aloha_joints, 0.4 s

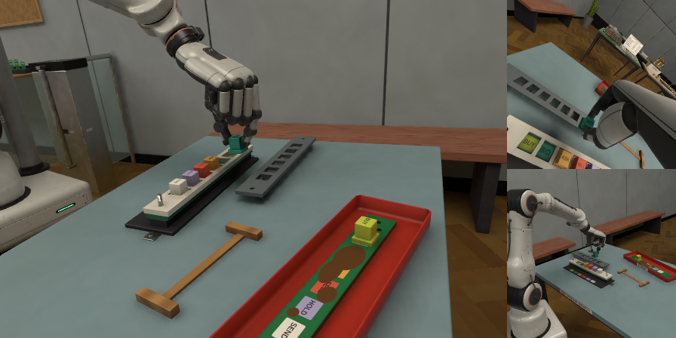R joints -34 7 109 -38 37 35, 584 303 970, 1 -1 -100, 99 16 1, 8, tips 21 46 177, 22 87 178, 10 63 89, -14 60 80, -31 59 73. Torso joints 438. Base. Camera 1041 -253 1182, -56 74 -37, 82 57 -9
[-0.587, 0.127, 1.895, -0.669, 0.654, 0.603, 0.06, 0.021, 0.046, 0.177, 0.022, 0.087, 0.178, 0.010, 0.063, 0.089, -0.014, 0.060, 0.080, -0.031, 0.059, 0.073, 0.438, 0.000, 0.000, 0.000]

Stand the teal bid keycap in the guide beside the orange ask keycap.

[-0.728, 0.047, 2.044, -0.778, 0.647, 0.799, 0.00, 0.023, 0.056, 0.174, 0.023, 0.078, 0.175, 0.009, 0.063, 0.089, -0.015, 0.060, 0.080, -0.030, 0.059, 0.073, 0.438, 0.000, 0.000, 0.000]
